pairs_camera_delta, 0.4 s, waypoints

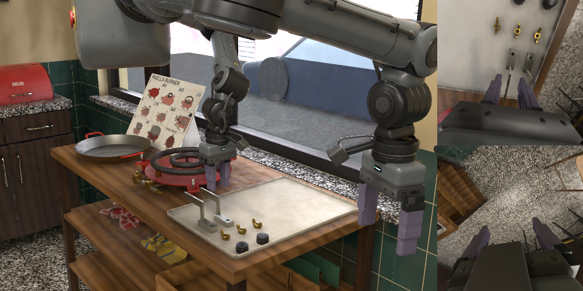R 262 135 793, 1 95 30, 30 28 -91, 94. L -2 107 1402, 1 95 30, -80 19 -58, 36. Base. Camera 1484, -1 -95 -30

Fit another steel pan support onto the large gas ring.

R: position x=+0 y=+0 z=+0 | L: position x=+2 y=+49 z=+16 rotation rx=+0.0 ry=+0.8 rz=+0.2 | base forward=+0 left=+0 turn_left=+0.0
